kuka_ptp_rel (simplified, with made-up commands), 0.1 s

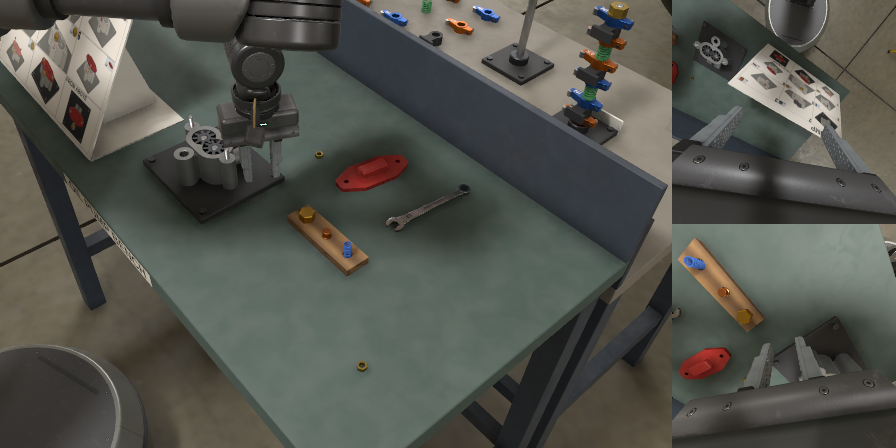R joints 93 67 -122 116 -63 -11 90, 380 -445 97, 0 1 -100, -73 69 0, 32. L joints 148 -7 -130 98 -33 51 -160, 456 -9 447, 0 0 -100, 0 100 0, 110. Torso joints 852. Base. Camera -260 -934 803, 61 34 -72, 50 -86 2

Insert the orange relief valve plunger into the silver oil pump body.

R: PTP_REL {A1 -0.66, A2 1.75, A3 0.06, A4 -3.37, A5 0.93, A6 1.06, A7 0.13}
L: PTP_REL {A1 0.07, A2 0.02, A3 0.07, A4 0.07, A5 -0.01, A6 0.00, A7 0.06}
